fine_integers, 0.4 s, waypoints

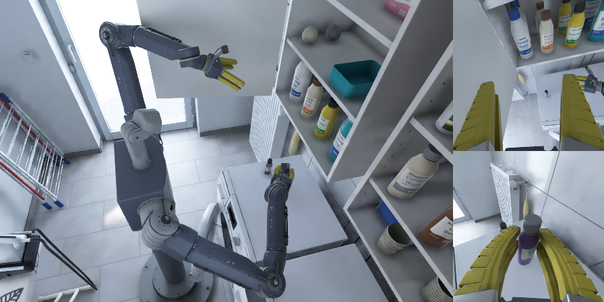R 674 -9 249, 60 71 -37, 76 -64 0, 33. L 484 239 678, 87 0 -50, -8 -99 -14, 110. Camera 114 -728 1343, 21 63 -74, 95 -30 2
67367,-909,24895,-20613,-9576,-13912,3265,48442,23853,67802,-26432,2087,-15337,11012

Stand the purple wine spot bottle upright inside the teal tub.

64462,-2709,40159,-21607,-8673,-14181,158,48435,23848,67807,-26428,2084,-15337,11015
